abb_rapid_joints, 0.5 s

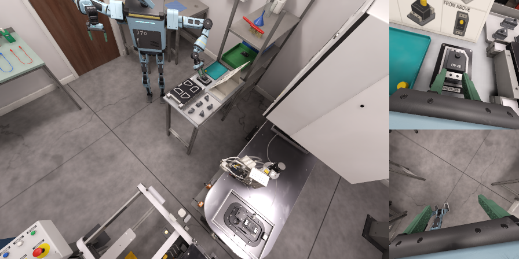R joints 54 109 -21 139 -74 82 41, 279 -395 315, 28 0 -96, -1 -100 0, 110. L joints 33 95 -64 121 15 -56 -68, 343 578 52, 50 49 -72, 69 -72 0, 37. Torso joints 505. Base. Camera 1675 254 1337, -45 14 -88, 5 99 14
T_ROB_R: MoveAbsJ [54.4,108.6,-21.4,139.5,-74.1,82.2,41.1], vmax, fine, tool0;
T_ROB_R: g_MoveTo 110.0;
T_ROB_L: MoveAbsJ [33.0,95.5,-63.9,121.2,15.3,-56.5,-68.3], vmax, fine, tool0;
T_ROB_L: g_MoveTo 37.1;
Set_torso [504.8];
Set_base [0.0,0.0,0.0];

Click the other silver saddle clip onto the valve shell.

T_ROB_L: MoveAbsJ [32.4,93.6,-64.2,119.6,14.1,-56.8,-67.6], vmax, fine, tool0;
T_ROB_L: g_MoveTo 0.0;
Set_base [-0.1,0.1,0.0];
